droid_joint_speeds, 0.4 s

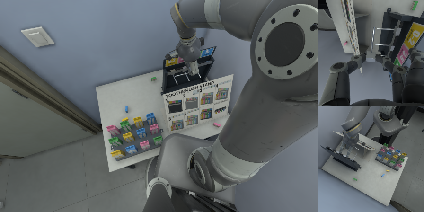R joints -30 8 -4 115 -36 69 -16, 490 133 347, 11 -23 -97, 85 52 -3, 24, tips 0 -26 176, 30 108 169, 0 22 178, -30 109 169. Torso joints 834. Base. Head 14 64. Camera -1 171 881, 42 10 -90, 24 -97 0

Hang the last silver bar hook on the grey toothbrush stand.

[0.34, -0.04, -0.01, 0.07, 0.26, -0.53, -1.56, 0.94, 0.000, 0.000, 0.000, 0.000, 0.000, 0.000, 0.000, 0.000, 0.000, 0.000, 0.000, 0.000, 0.000, 0.000, 0.000, 0.000, 0.00, 0.00]
